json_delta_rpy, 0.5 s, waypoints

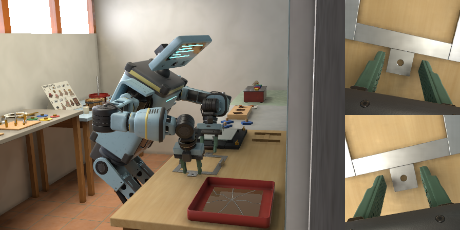R 408 -472 21, 1 35 -94, 100 -1 1, 50. L 408 -183 22, 0 -34 -94, -100 1 -1, 50. Base. Camera 800 -1881 533, -31 93 -19, 95 31 -4

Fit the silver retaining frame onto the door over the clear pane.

{"right": {"position": {"x": -0.3, "y": 0.3, "z": -8.0}, "rotation": {"roll": -0.1, "pitch": -0.1, "yaw": 0.0}, "grip": 0.09}, "left": {"position": {"x": -0.1, "y": 0.3, "z": -7.9}, "grip": 0.09}, "base": {"forward": 0.0, "left": -0.2, "turn_left": 0.0}}
